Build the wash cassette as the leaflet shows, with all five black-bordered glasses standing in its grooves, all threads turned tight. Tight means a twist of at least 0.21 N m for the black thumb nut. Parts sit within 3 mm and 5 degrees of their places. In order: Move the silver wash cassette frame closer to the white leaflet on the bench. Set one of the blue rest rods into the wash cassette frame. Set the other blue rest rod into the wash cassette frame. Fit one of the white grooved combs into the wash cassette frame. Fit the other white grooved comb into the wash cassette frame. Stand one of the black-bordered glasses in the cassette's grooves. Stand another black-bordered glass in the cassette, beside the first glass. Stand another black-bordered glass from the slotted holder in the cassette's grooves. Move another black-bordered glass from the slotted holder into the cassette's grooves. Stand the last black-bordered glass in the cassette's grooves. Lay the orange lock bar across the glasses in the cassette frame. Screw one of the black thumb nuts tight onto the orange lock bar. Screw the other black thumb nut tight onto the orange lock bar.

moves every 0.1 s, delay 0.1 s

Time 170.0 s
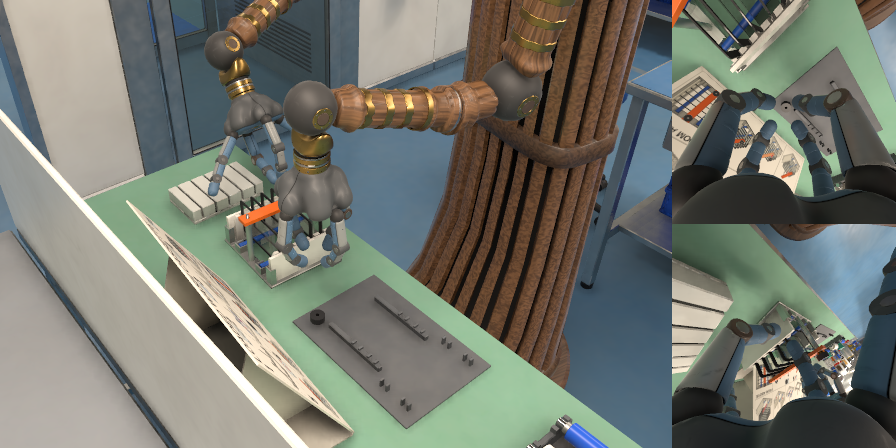C537 R465706565538577449546436438019t500480679i646500657m500519679r354500657e492621684 L488696488500600501570499572039t500530679i530500679m500470679r470500679e577644539

L502520487499468500500
L502520488499468500500e486494512
L502520487499468501500e486495509
L502520486499468501500
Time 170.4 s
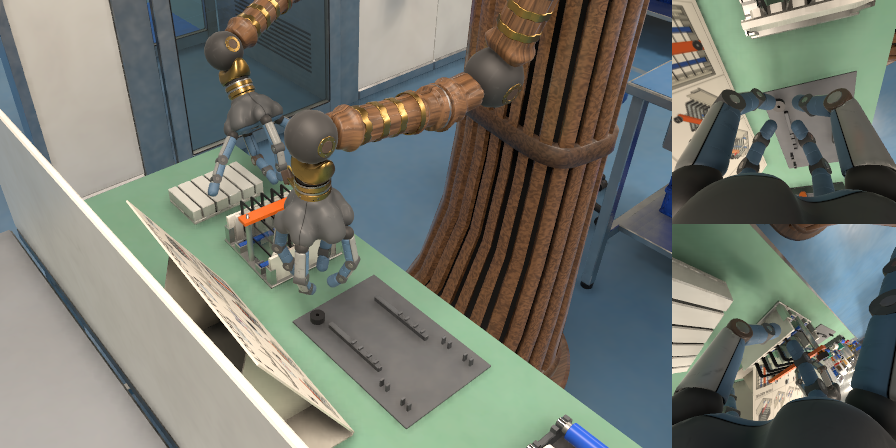C537 R465706565538577449546436438019t500480679i646500657m500519679r354500657e492621684 L489705482500600501527499596039t500530679i530500679m500470679r470500679e570641547

L502518488500470500500
L502516490500474500500
L502512492499480501500
L501508494499487501500
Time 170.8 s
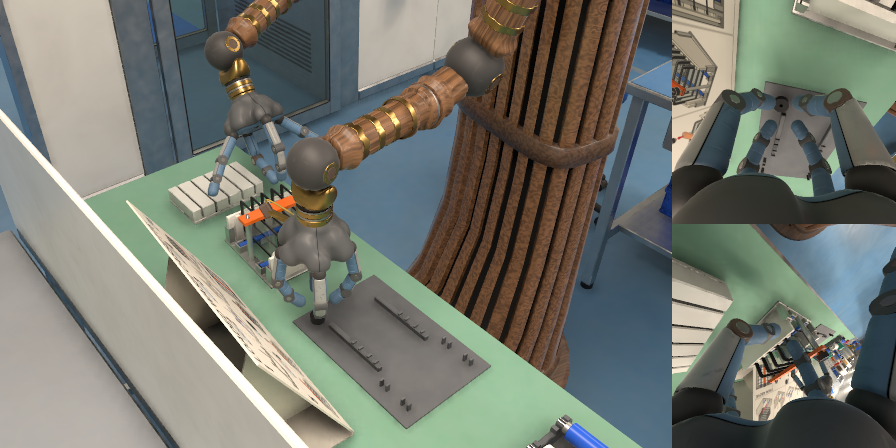C537 R465706565538577449546436438019t500480679i646500657m500519679r354500657e492621684 L489713477500600501484499599039t500530679i530500679m500470679r470500679e562638551

L501504497499493500500
hold
hold
hold
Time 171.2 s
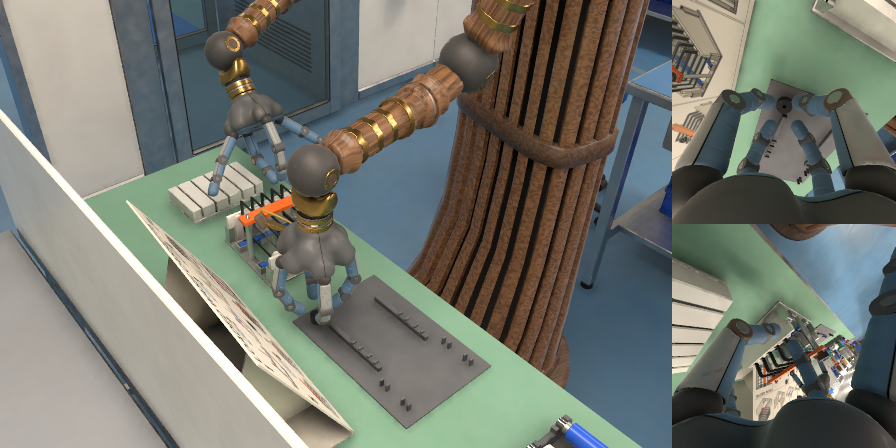C537 R465706565538577449546436438019t500480679i646500657m500519679r354500657e492621684 L489715476500600500475500597039t500530679i530500679m500470679r470500679e559636553

hold
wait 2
L502506500
L502512500
L502514500
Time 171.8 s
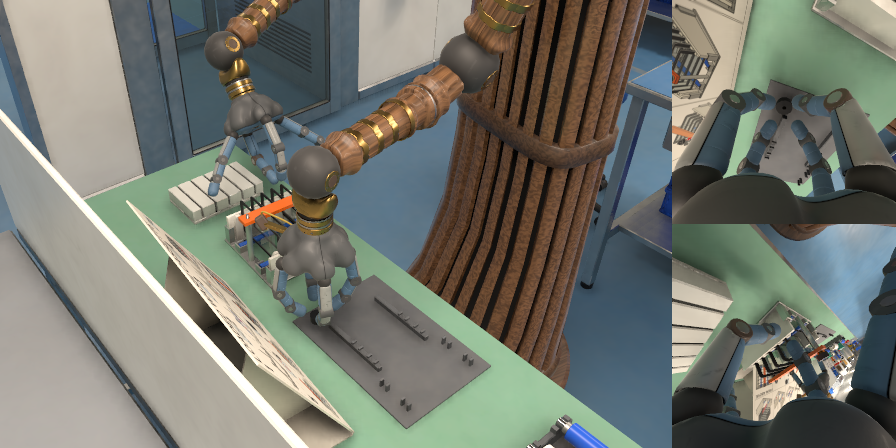C537 R465706565538577449546436438019t500480679i646500657m500519679r354500657e492621684 L489717476500600500475500597039t500530679i530500679m500470679r470500679e560637553

L501513500t500497500i498500500m500503500r502500500
L501509500t500492500i492500500m500509500r508500500
L501504500t500488500i489500500m500512500r512500500
Lt500489500i488500500m500511500r512500500
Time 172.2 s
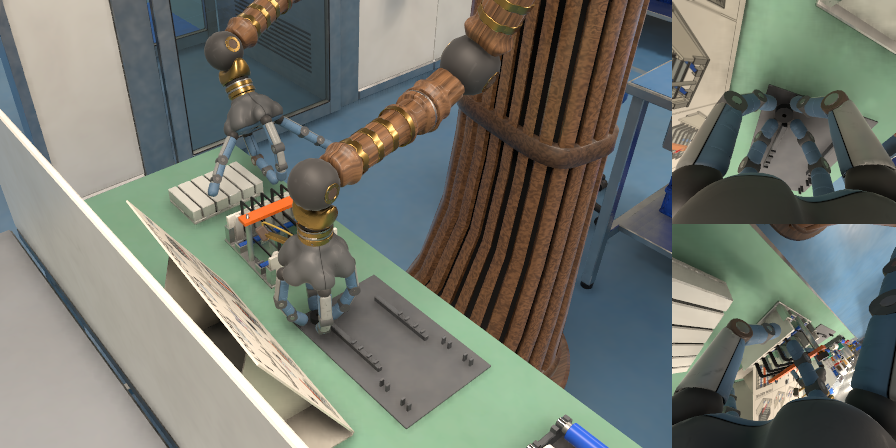C537 R465706565538577449546436438019t500480679i646500657m500519679r354500657e492621684 L489722476500600500475500597029t500524679i526500679m500475679r474500679e560637551

Lt500498498i497500498m500505497r503500498
Lt500496496i494500495m500509494r506500495
R501500499 Lt500495495i493500494m501510493
Lt500495497i494500496m501508495
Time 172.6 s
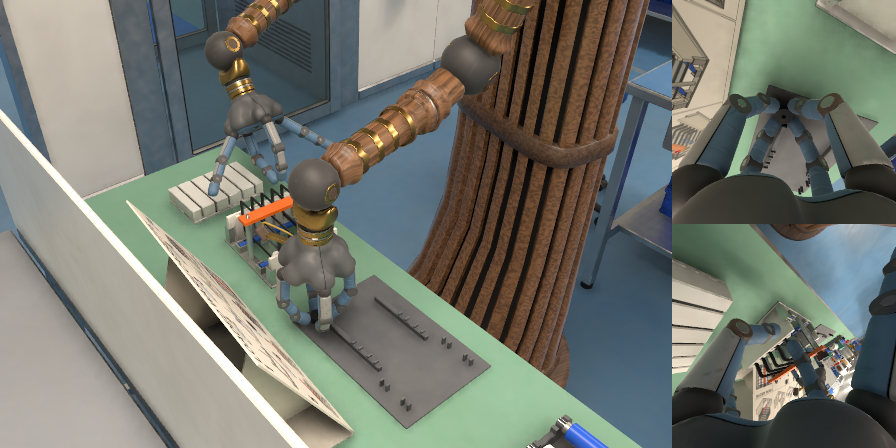C537 R465706565538577449546436438019t500480679i646500657m500519679r354500657e492621684 L489722476500600500475500597023t500522679i522500678m499479679r478500678e560637551

hold
hold
R504500497 L500492502
R506502493499500500500 L498483504
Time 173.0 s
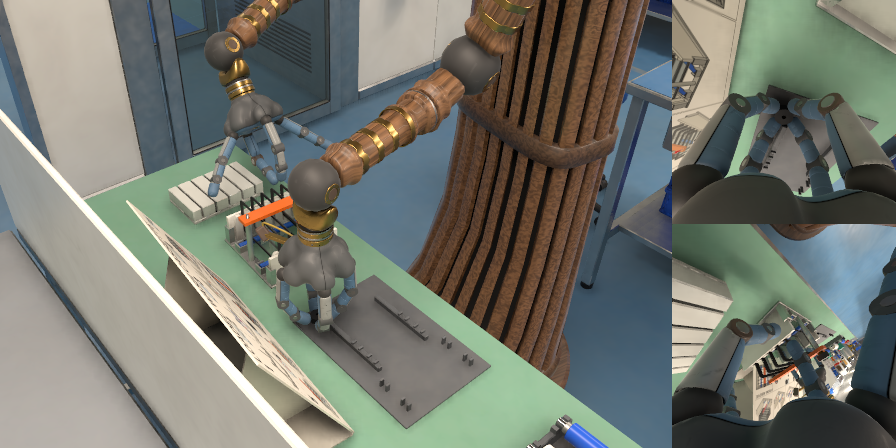C537 R465706564538577449546436438019t500480679i646500657m500519679r354500657e492621684 L489722476500600500475500597023t500521678i522500678m500479678r479500678e560637551

R508504492 L494471509500499500500
R507505493 L491462514500498500500
R505506494 L488456518500498500500
R504507496499500500500 L485454520500498500500
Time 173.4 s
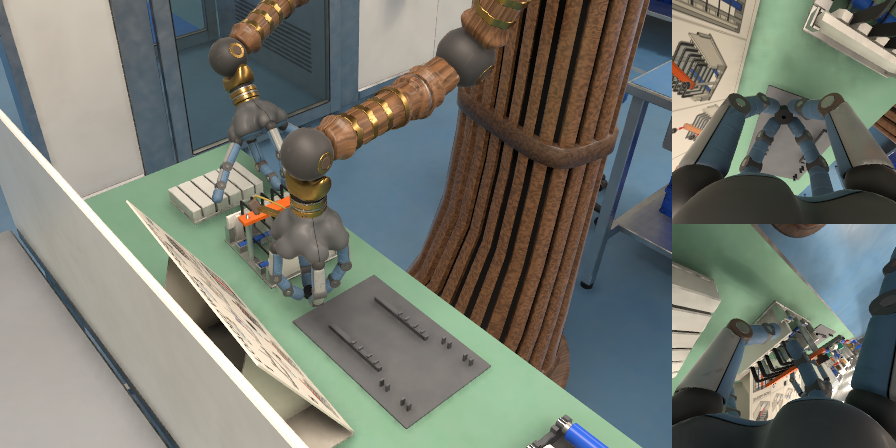C537 R468708561539576448546436439019t500480679i646500657m500519679r354500657e493623682 L485708481499600500473500596023t500521678i522500678m500479678r479500678e558635556

R502506499 L484455521
R501505500 L481460524500498499500
R501504500 L476473531e484487515
R501503499 L471487538501498500500e486486516
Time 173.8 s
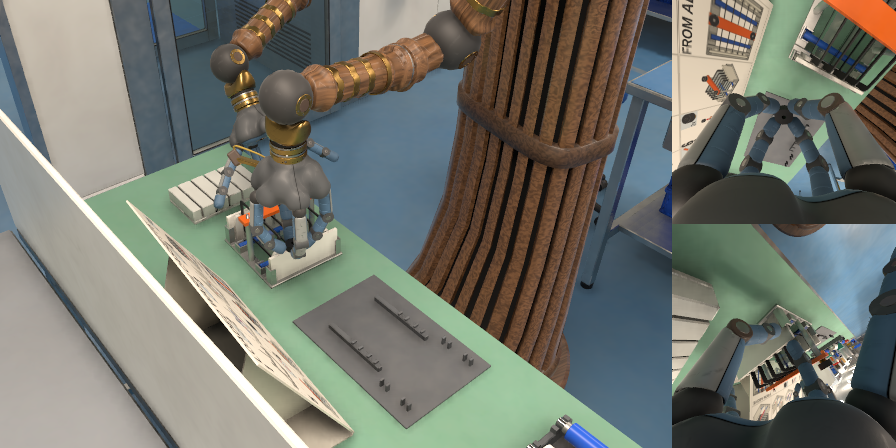C537 R468711561539576448546435439020t500480679i646500657m500519679r354500657e494624681 L477690492500600500471500596023t500521678i522500678m500479678r479500678e552630564

R501503500 L469496541501498500500e487485517
R501503500 L468499541500498500500e487485516
R502503500 L470503539500498500500e488487514
L474506535500498501500
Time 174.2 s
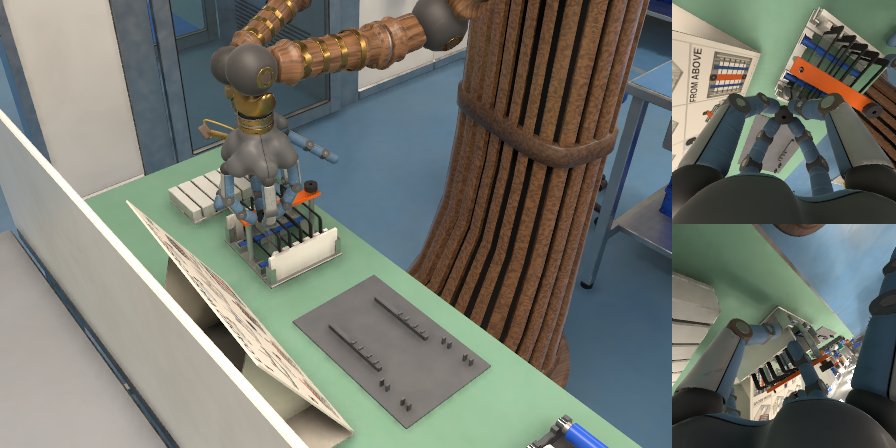C537 R468712561539576447546435440021t500480679i646500657m500521679r354500657e494624681 L463688509500600500468500595023t500521678i522500678m500479678r479500678e547624571

L481507525i495501497r505499497
L489507516
L496504506
Rm499497499
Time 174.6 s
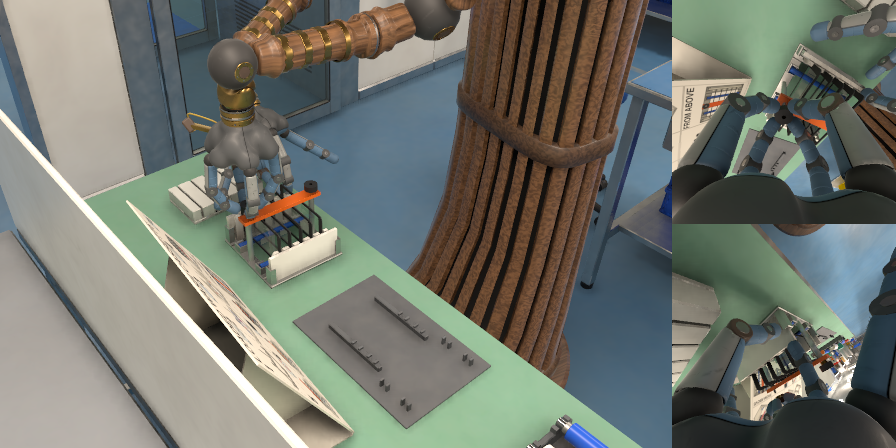C537 R468712561539575447545434440021t500480679i646500657m500521679r354500657e494624681 L455692519500600500466500594023t500521678i522500677m500479678r479500678e544620575

hold
hold
L501501500
L501503499501499500500
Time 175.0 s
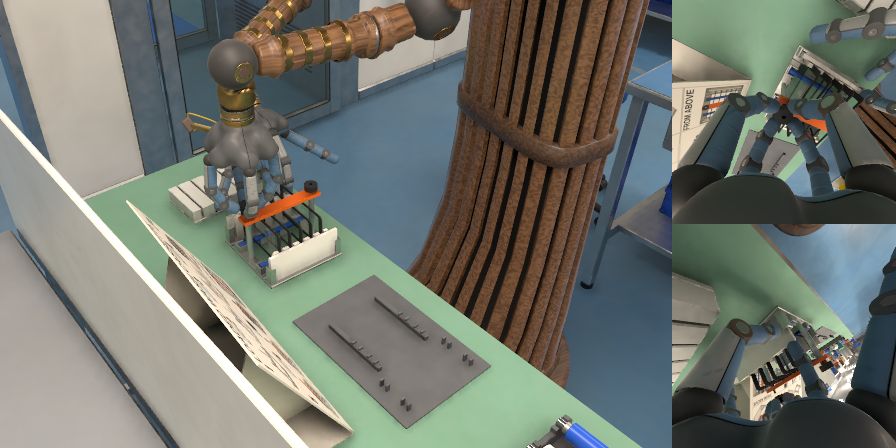C537 R468712561539575447545434440021t500480679i646500657m500521679r354500657e494624681 L455692519500600500466500594023t500521678i522500677m500479678r479500677e544620575

Rm499497499 L502504499
R501502499 L502504499
L501505499
L501504499
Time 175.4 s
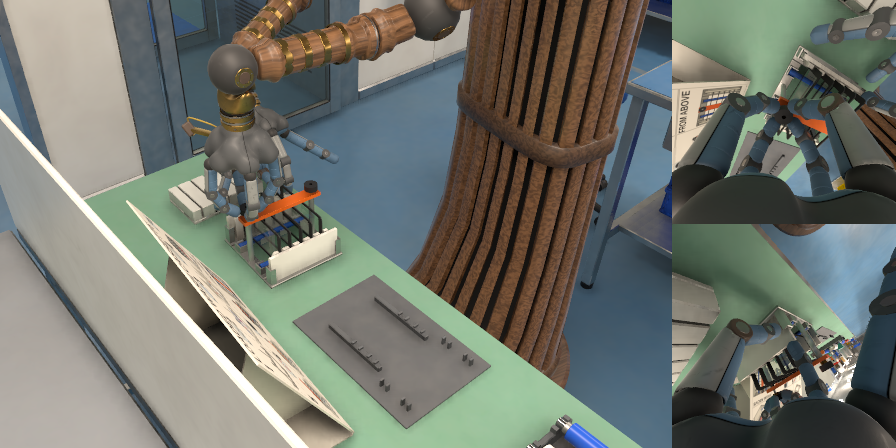C537 R468712561539575447545434440021t500480679i646500657m500521679r354500657e494624680 L455694519500600501465499594023t500521678i522500677m500479678r479500677e544620574

Rm499496500 L502502500
hold
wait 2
Rm499496499
Lt500494497i495500498r504500498
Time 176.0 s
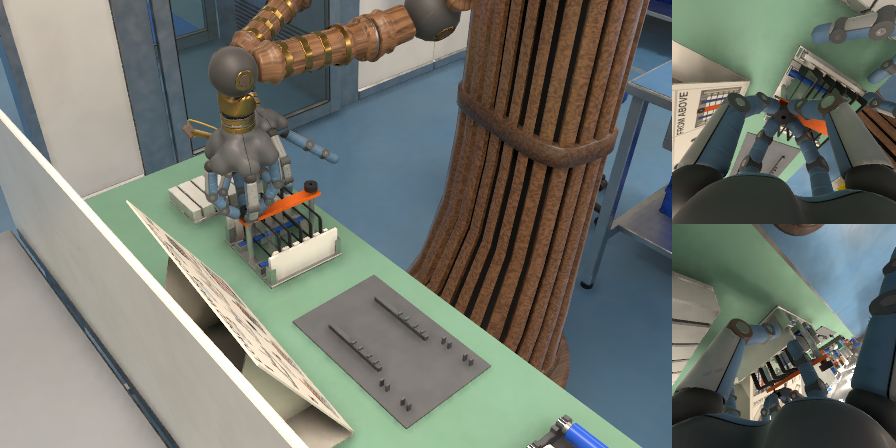C537 R468712561539575447545434440020t500480679i646500657m501520679r354500657e494624680 L455695519500600501465499594023t500521678i522500677m500478678r479500677e544620574

Rm498496498
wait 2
L501499500500513500500
L501498500500528500500e507511486
L501498499500541501500
L501499499501551501500
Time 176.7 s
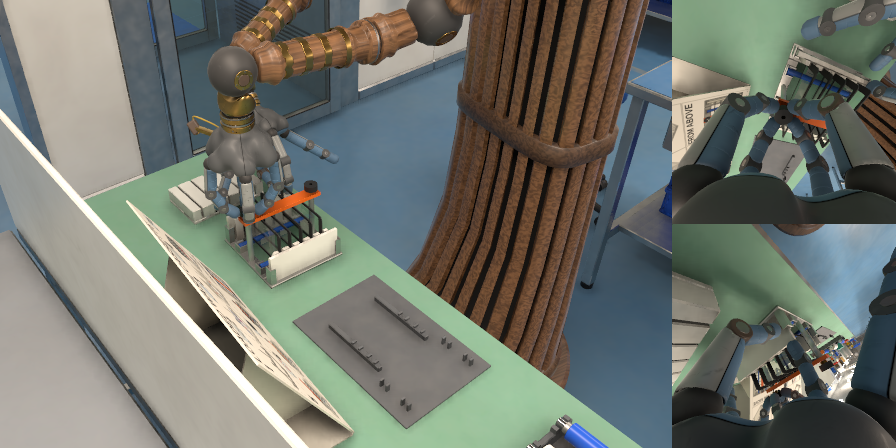C537 R468712561539575447545434440020t500480679i646500657m500520679r354500657e494624680 L455695519500600500485500599023t500521678i522500677m500478678r479500677e545623571

L501499500501555500500e509517473
L501499500500556500500
L502499500500555500500
L502499500501553500500e505510477
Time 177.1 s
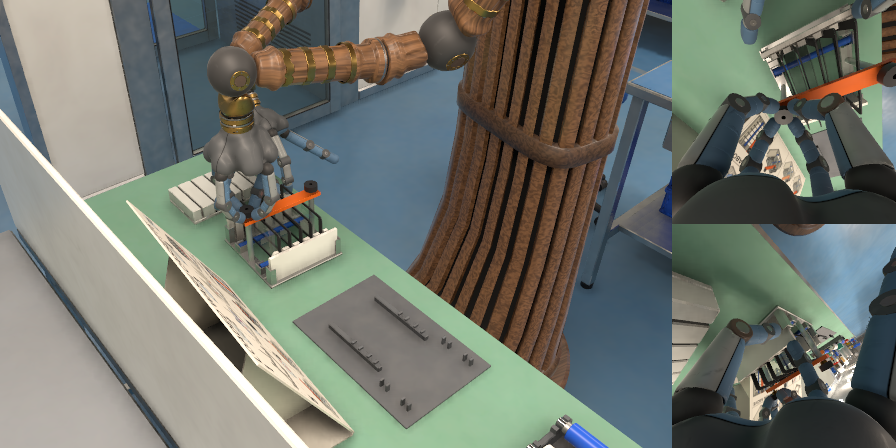C537 R468712561539575447545434440020t500480679i646500657m500520679r354500657e494624680 L455695519500600500561499579023t500521678i522499677m499478678r478500677e550630560

L502499500501550500500
L502499500501548500500m503509496r505499498
Rm497496499 L501499500501547500500e499501495
L501499500501546501500e498498501
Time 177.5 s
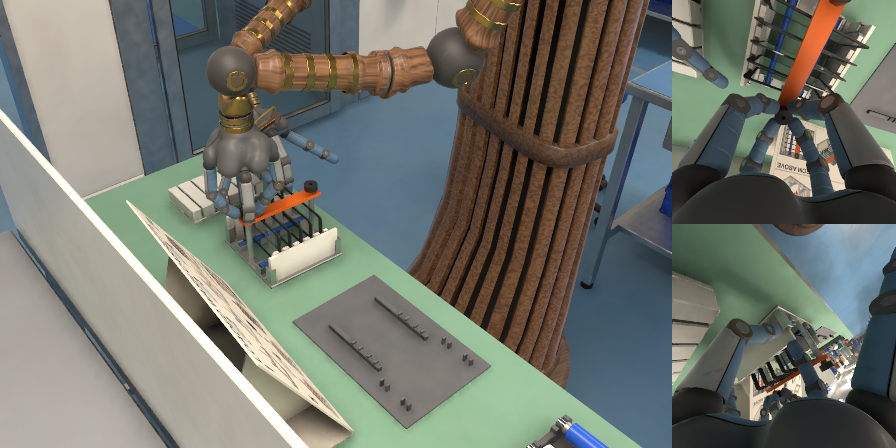C537 R468712561539575447545434440020t500480679i646500657m500520679r354500657e494624681 L455695519501600500599499513023t500520678i522499677m499478678r478500678e553634552

L501499500501546501500e498498502
L501499500500547500500e497499501
L501499500500547500500e497499501
L502499500500546500500e498499501
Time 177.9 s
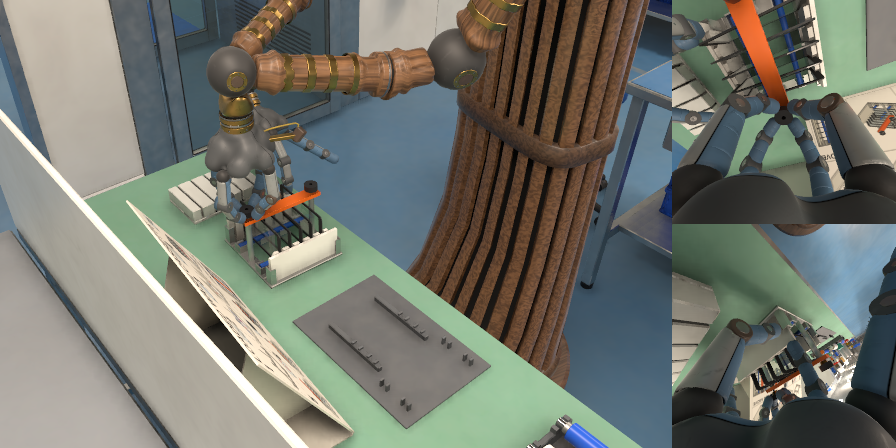C537 R468712561539575447545434440020t500480679i646500657m500520679r354500657e494624680 L455695519501600500584499445023t500520678i522499677m499478678r478500678e553634552

L502499500500546500500e499499501
L502499500500546500500e499499501
Rm497496498 L502499500500546500500e499499501
L502499500500547500500e499500501
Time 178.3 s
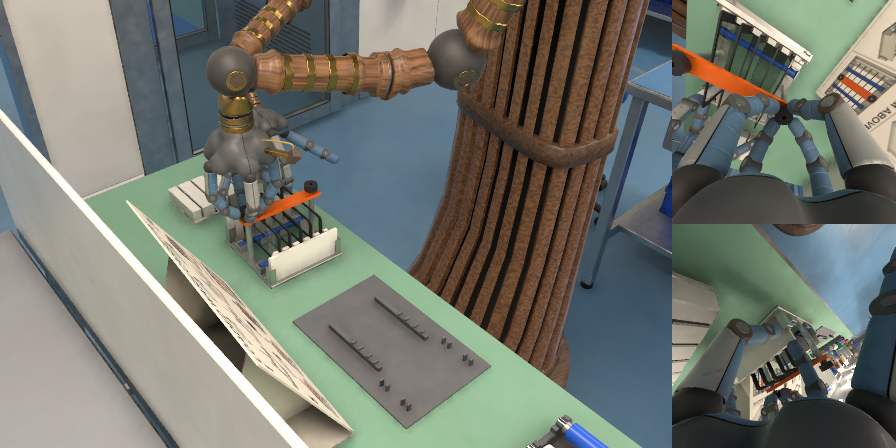C537 R468712561539575447545434440020t500480679i646500657m500520679r354500657e494624681 L455695519501600500528499404023t500521678i521500677m499478678r478500678e553634551

L502499500500547500500e499500501
L502499500500546500500e499500500
R501502500 L502499500500542500500t500497499i498500500m501504498r503499499e498498504
L502499499500536500500t500499500i500499500m500499500r500499500
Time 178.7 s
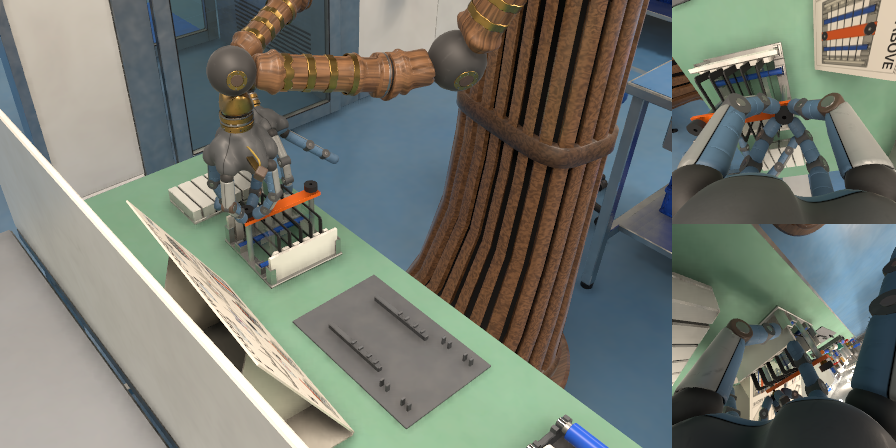C537 R468712561539575447545434440020t500480679i646500657m500520679r354500657e494624681 L455695519501600499458500409023t500521678i521500677m499479678r478500678e554635551

L502499500500525500500t500501500i501500500r499500500
L502499499500511500500t500501499i502500499m500498500r498500500
L501499499501496501500t500502499i503500500m500497500r498500500
Rm498495499 L501499500500481501500t500502499i503500500m500497500r497500499
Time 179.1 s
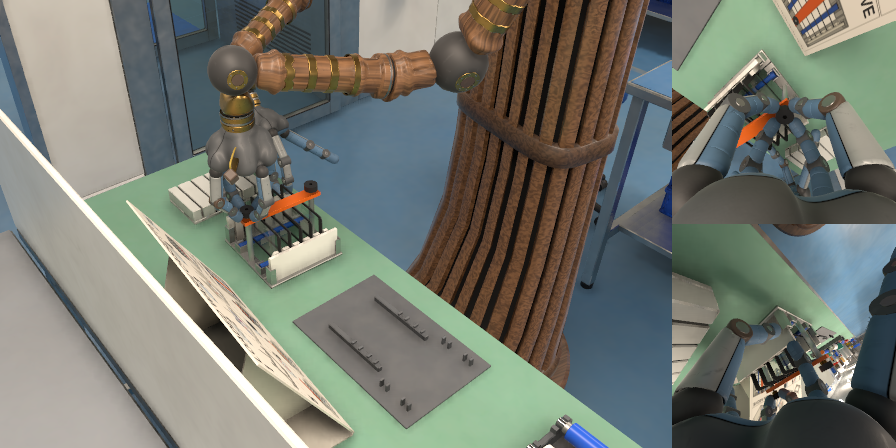C537 R468712561539575447546434440020t500480679i646500657m500520678r354500657e494624681 L455695519500600499427500431026t500523679i522500677m499478678r476501678e554635550

R501503500 L501499500500466500500i501500500
L500499500500454500500t500502500i501500500m501497500r498500500
L500499500500447500500t500502501i502500501
L501499500500445499500t500502501r499499501
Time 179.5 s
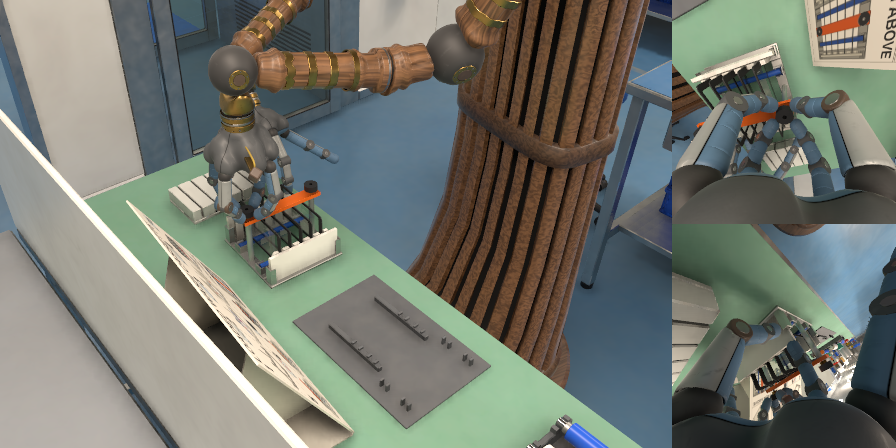C537 R468712561539575447545434440020t500480679i646500657m500520679r354500657e494624681 L455695519500600500466500406031t500525678i525500677m499475678r474501677e552633556

L501500500500445499500i502500501
L501500500499446500500
R501502499 L501499499499446500500
L502498500500445499500
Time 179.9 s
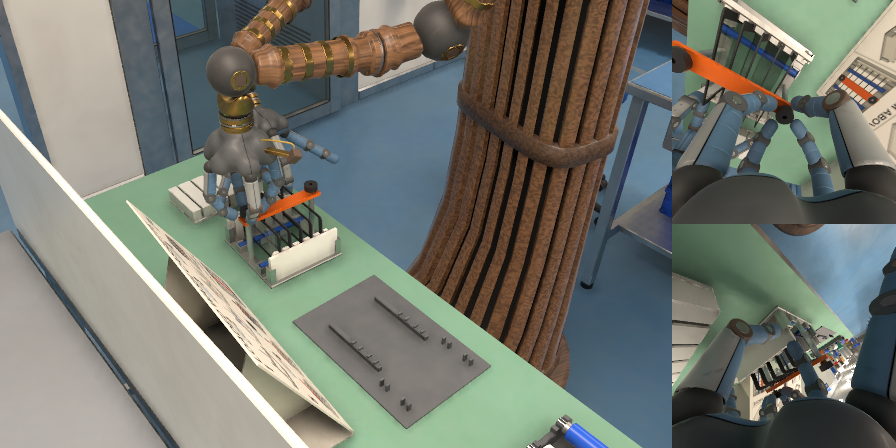C537 R468712561539575447545434440021t500480679i646500657m500520679r354500657e494624681 L455695519501600500547500412035t500527678i527500678m500473678r472500678e547626567

L501499499500445499500
R501503500 L501499499499445500500
L501499499499446500500
L501499500500446499500
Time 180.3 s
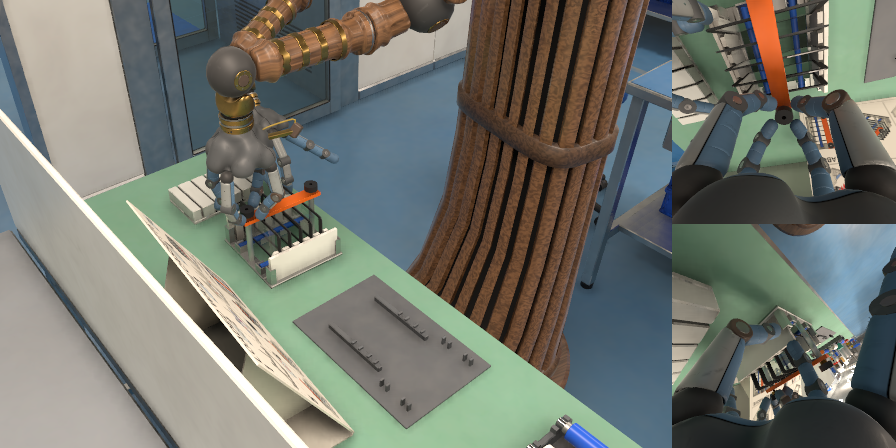C537 R468712561539575447545434440020t500480679i646500657m500520679r354500657e494624681 L455695519501600501597500477035t500527678i527500678m500473678r472500678e540616578

Rm498495498 L501499500500445499500
L501499500499445499500
L501499500499446500500
L501499500499447500500
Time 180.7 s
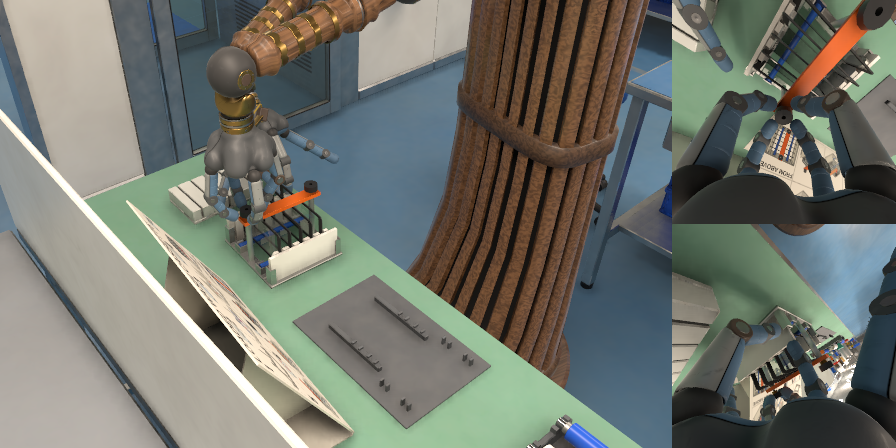C537 R468712561539575447545434440020t500480679i646500657m500520679r354500657e494624681 L455695519501600501583499556035t500527679i527500678m500473678r472500678e532605585

L502499499500448500500
L502499499500448500500
L501499499500448500500
L501499500500448499500
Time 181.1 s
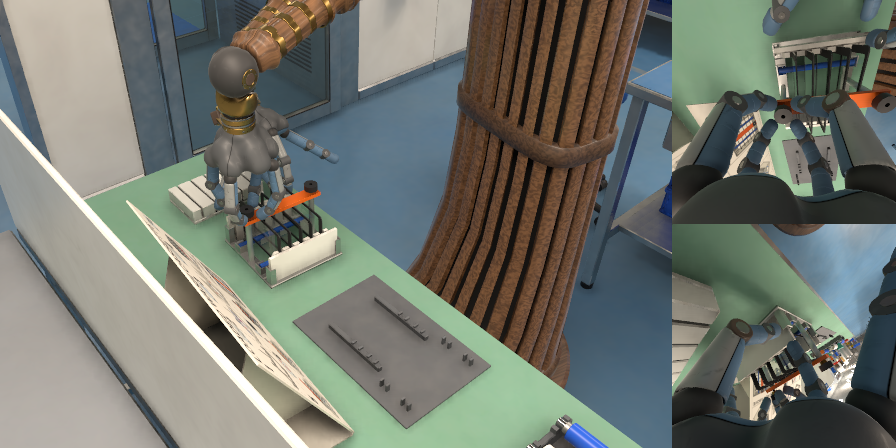C537 R468712561539575447545434440020t500480679i646500657m500520679r354500657e494624681 L455695519499600501516499599035t500527679i527500678m500473678r472500678e525594589

L501499500500449499500
L501499500499451500500
L501499500499452500500
L501499500500453500500e495492500
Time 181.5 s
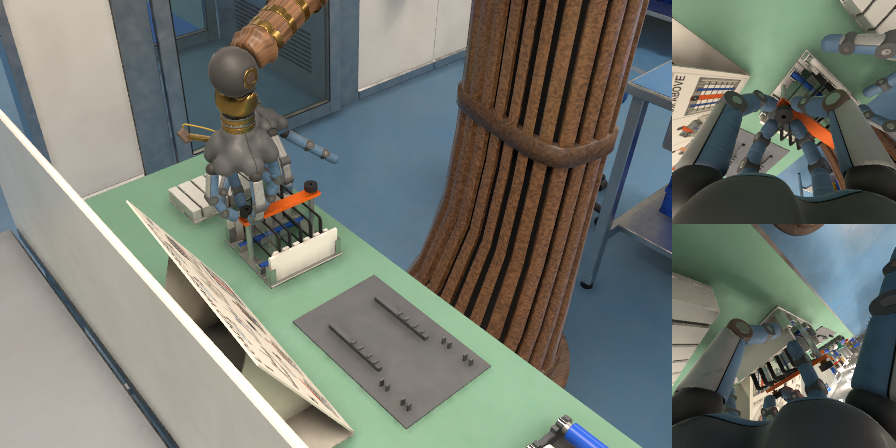C537 R468712561539575447545434440020t500480679i646500657m500520679r354500657e494624681 L455695519499600501443499582035t500527679i527500678m500473678r473500678e519584591

L501499500500454500500e500500500
L502500499499454500500e501502500
L501499500500454500500e500501499
Rm498495498 L501499500500456500500t500497500i498500500m500502500r502500500e501503499
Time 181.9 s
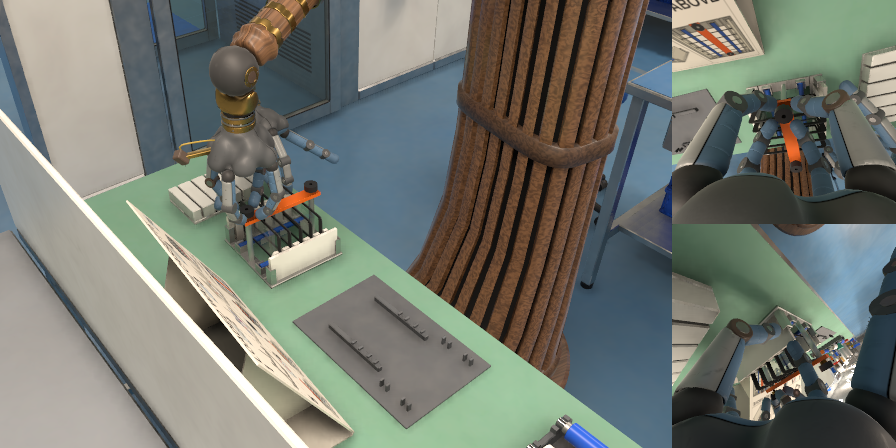C537 R468712561539575447545434440020t500480679i646500657m500520679r354500657e494624681 L455695519499600500403499524035t500527679i527500678m500473678r473500678e518582591

L501499499500462500500t500492500i492500500m500508500r508500500e508513499
L501500499500470500500t500489500i489500500m500511500r511500500e513521498
L501500500500484500500t500499499i498500499m500502499r502500499
L502500500t500498497i496500496m500504496r504500496
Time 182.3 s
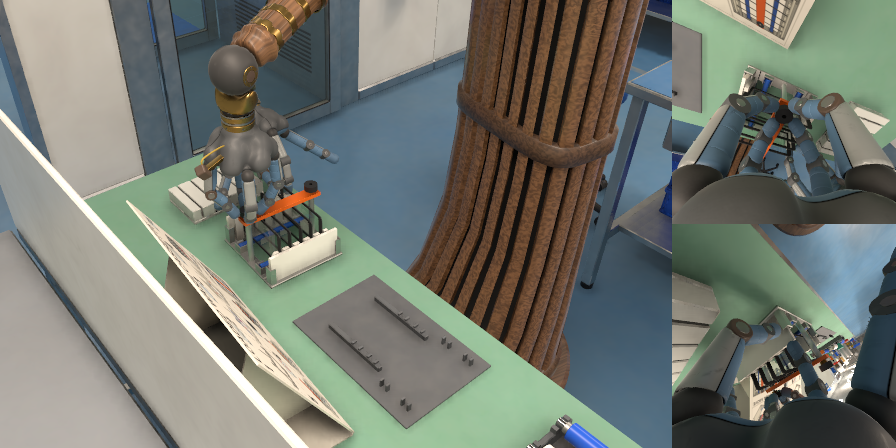C537 R468712561539575447545434440020t500480679i646500657m500520679r354500657e494624680 L455694519500600499405499467024t500521679i522500679m500478679r478500679e521587591

Lt500496496i493500495m500506495r506501495
L501499500500500500500t500496498i495500497m500504498r504500498
Rm499495498 Lt500495499i495500498r504500499
hold
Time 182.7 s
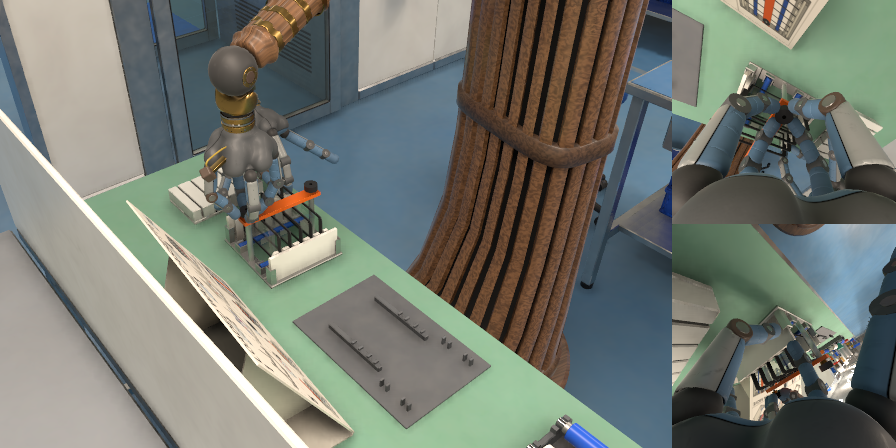C537 R468712561539575447545434440020t500480679i646500657m500520679r354500657e494624680 L455695519500600499407500463023t500522678i522500678m500479677r478500677e522587591

L502499500500503500500t500496498r505501498e504508498
L502499500500515500500t500496497i494500497m499505498e512521495
L502499500500528500500
L502499500501540500500t500495497i493500496r505500497
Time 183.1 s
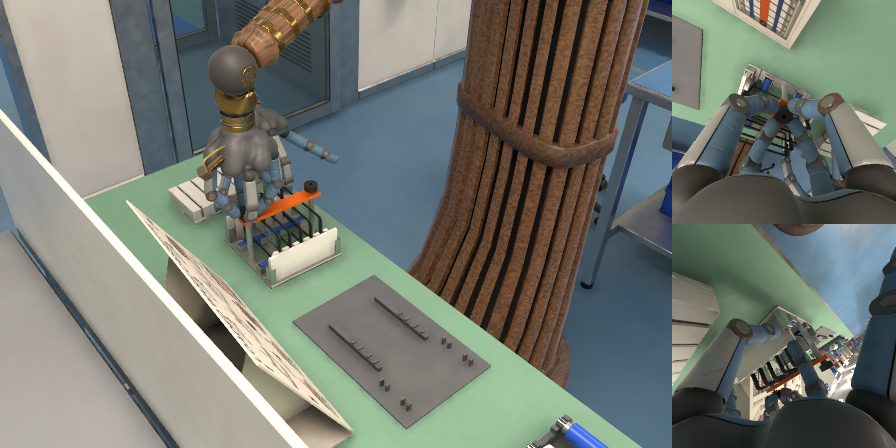C537 R468712561539575447545434440020t500480679i646500657m500520679r354500657e494624680 L455695519500600499404500473023t500522678i522500678m500479678r479500678e525591590

L501499500501548500500i493501497m501505498
L501499500501551501500
R501503500 L502499500501552501500
L502499500500553500500
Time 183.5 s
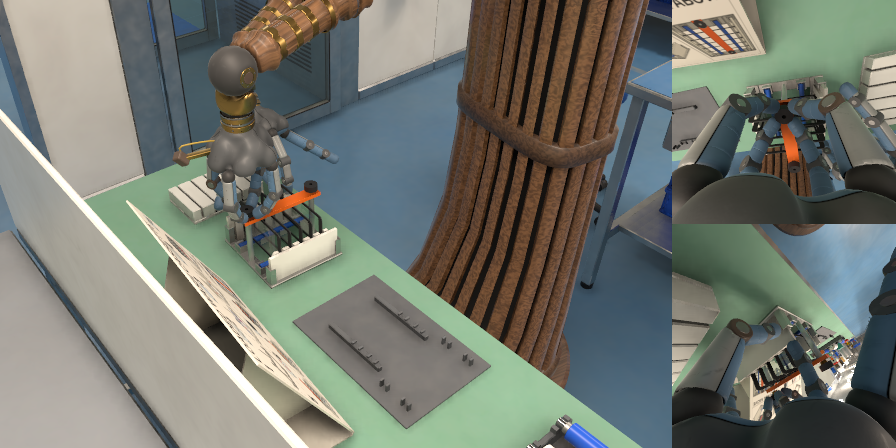C537 R468712561539575447545434440020t500480679i646500657m500520679r354500657e494624680 L455695519500600500408500539023t500522678i522500678m500479678r479500677e531601588

L501499500500554500500
Rm498494498 L501499500501554500500e515526482
L501499500501554500500
L501499500501554501500
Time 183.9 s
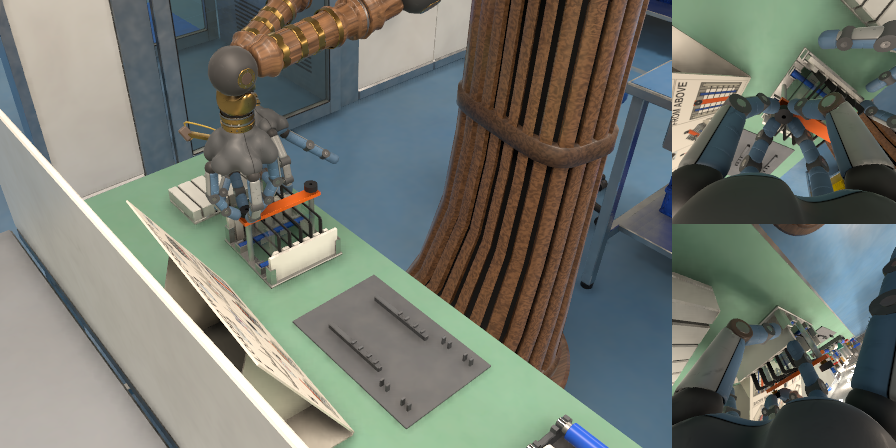C537 R468712561539575447545434440020t500480679i646500657m500520679r354500657e494624680 L455695519500600500466500594023t500521678i522500678m500479678r479500677e538612582

L502499500501554501500
L502499500501554500500e513522474
L501500500501555500500
L501500499501556500500i493503497m501506497r505500498
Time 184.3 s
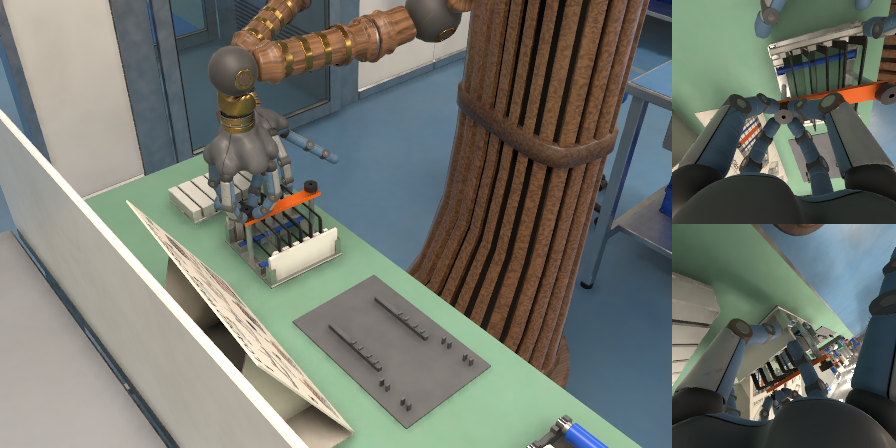C537 R468712561539575447545434440020t500480679i646500657m500520679r354500657e494624680 L455695519500600500546500589023t500521677i521499678m500478678r479500677e545622572

L502499499501555500500
L502499500501554500500m502506497e508516474
L501499499501554500500
L501499499501553500500r506500497
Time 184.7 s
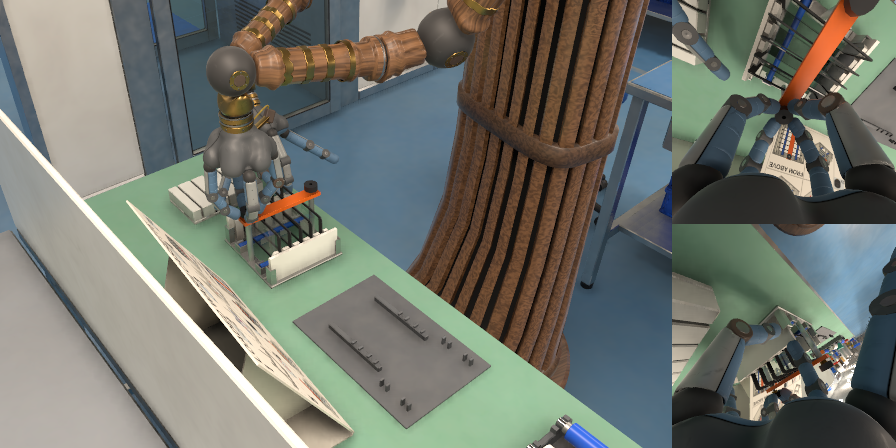C537 R468712561539575447545434440020t500480679i646500657m500520679r354500657e494624680 L455695519501600500597499525023t500521677i521499678m499478678r478500678e550630561

L502500499501551501500
Rm497494497 L502499500501549501500t500496498
L501499500500547500500e501503491
L501500499500547500500e499500497
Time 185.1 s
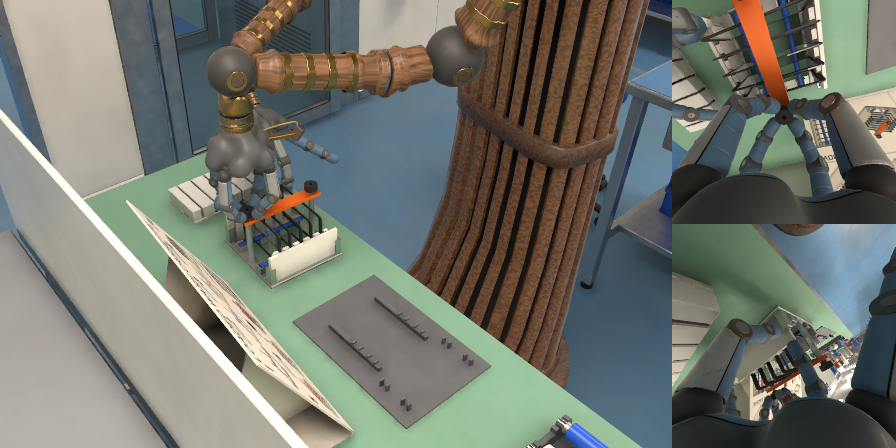C537 R468712561539575447545434440020t500480679i646500657m500520679r354500657e494624681 L455695519501600500586499449023t500521678i521500678m499478678r478500678e553634553

L501499500500547500500e499499500
L501499500500547500500e499499501
L501499499500547500500e499499501
Rm498494498 L501499499501547500500e499500500
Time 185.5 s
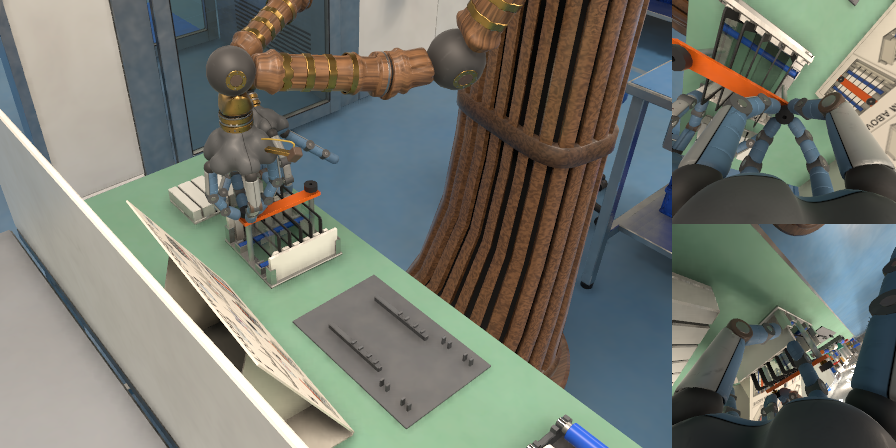C537 R468712561539575447545434440020t500480679i646500657m500520678r354500657e494624680 L455695519501600499531499405023t500522678i521500678m499479678r478500678e553634552

L501499499501547501500i495502497e500500500
L501499500500543501500t500498499i497501498m501502499r503500499e499498505
L501499500500536500500t500501500i499500500m499500500r499500500
L501499500500524500500i501500500m500499500
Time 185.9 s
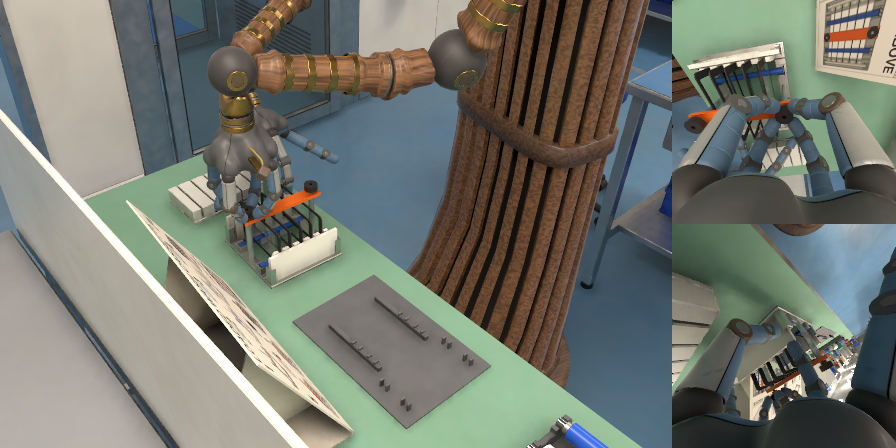C537 R468712561539575447545434440021t500480679i646500657m500520679r354500657e494624680 L455695519500600500463500407023t500522678i521500678m500479678r478500678e554634552

Lt500501500i501500500m500498500r498499500
Rm498493498 L501500499500494500500t500502500i502500500m500497500r498500500
L501500499500480500500i502500500m500497500r497500500
L501499500500475500500t500502500i503500500r498500500
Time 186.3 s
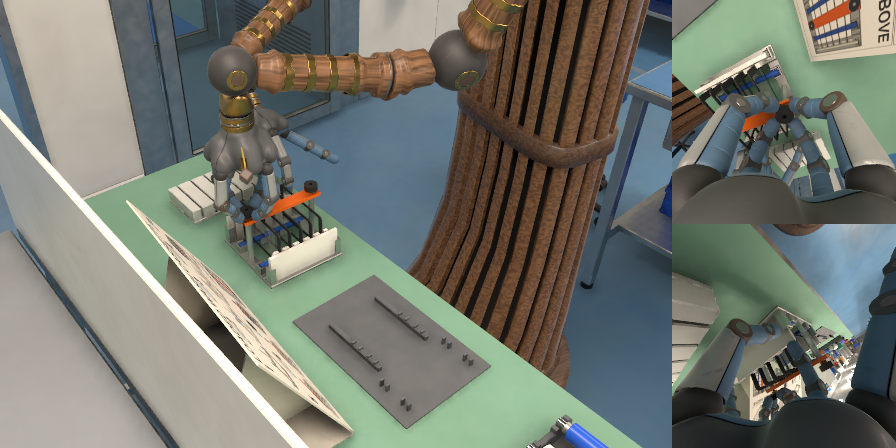C537 R468712561539575447545434440020t500480679i646500657m500520679r354500657e494624680 L455695519501600499448500415027t500524678i523500678m499477678r476500678e553634551

L501499500500478500500t500502500i503500500m501497500r498500500
L502500499500481500500i503500501m501497501r498500501
L501499499500482500500t500502501
L501499499499482500500
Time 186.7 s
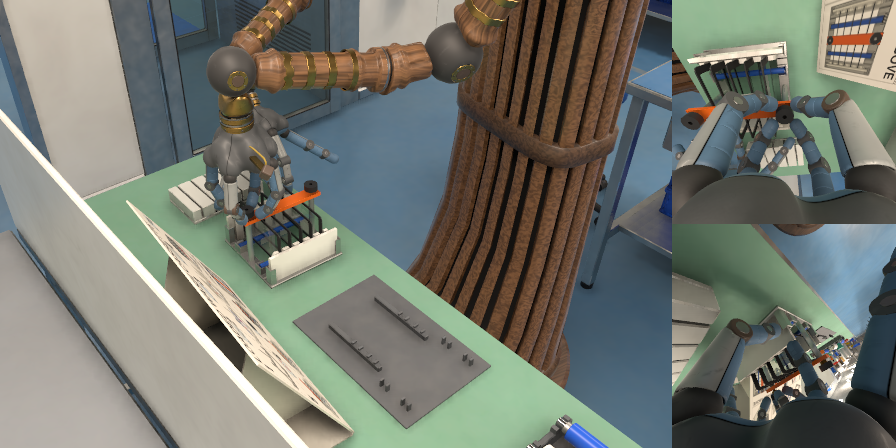C537 R468712561539575447545434440020t500480679i646500657m500520679r354500657e494624680 L455695519501600500479500402033t500526678i526500678m500474678r474501678e552633556

L501500500499482500500i501500500
L501500500500474500500
L501499500500459500500e491490516
L501499500500449500500
